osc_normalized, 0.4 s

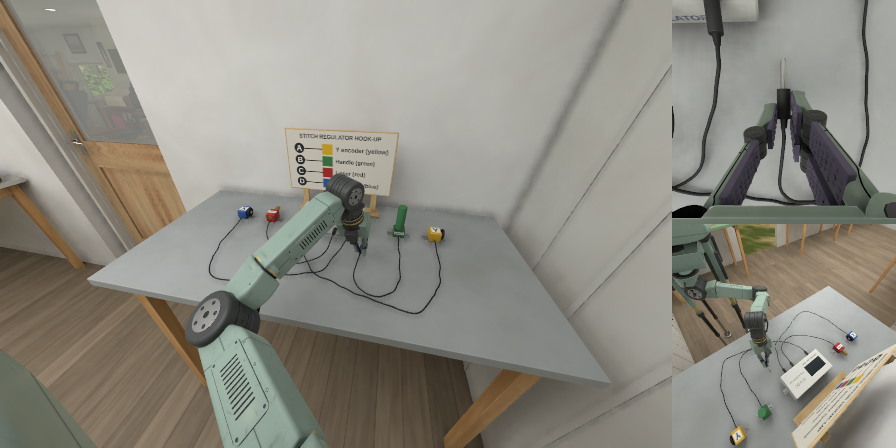R 757 232 62, 36 -7 -93, 18 -97 14, 13. Base. Camera 234 42 516, 74 39 -55, 47 -88 0

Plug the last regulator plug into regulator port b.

[-0.071, 0.529, 0.089, 0.002, -0.011, 0.084, 1.00, 0.000, 0.000, 0.000]
